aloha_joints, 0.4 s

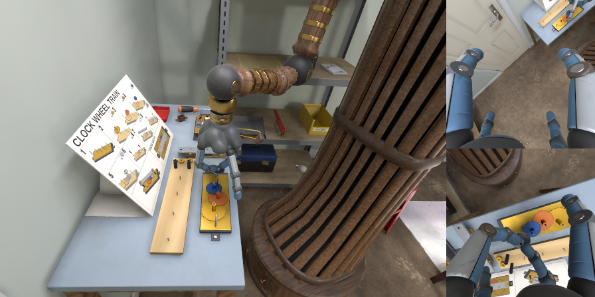R joints 7 6 -35 99 3 -104 20, 527 -34 89, 0 0 -100, 99 15 0, 6, tips 0 -12 162, 116 0 177, 0 13 162, -129 0 171. L joints 101 50 -46 132 83 -115 86, 427 566 582, 49 -16 -86, -27 -96 2, 195, tips 0 110 179, 110 0 179, 0 -110 179, -110 0 179. Torso joints 575. Camera 720 447 575, -31 -73 -61, -94 35 6
[1.758, 0.880, -0.800, 2.307, 1.456, -2.004, 1.509, 1.00, 0.000, 0.110, 0.179, 0.110, 0.000, 0.179, 0.000, -0.110, 0.179, -0.110, 0.000, 0.179, 0.130, 0.103, -0.609, 1.735, 0.061, -1.821, 0.343, 0.03, 0.000, -0.012, 0.162, 0.116, 0.000, 0.177, 0.000, 0.013, 0.162, -0.129, 0.000, 0.171, 0.575]

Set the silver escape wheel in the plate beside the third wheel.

[1.758, 0.880, -0.800, 2.307, 1.456, -2.004, 1.509, 1.00, 0.000, 0.110, 0.179, 0.110, 0.000, 0.179, 0.000, -0.110, 0.179, -0.110, 0.000, 0.179, 0.130, 0.098, -0.608, 1.727, 0.058, -1.809, 0.341, 0.00, 0.000, -0.008, 0.159, 0.116, 0.000, 0.177, 0.000, 0.006, 0.158, -0.130, 0.000, 0.170, 0.575]
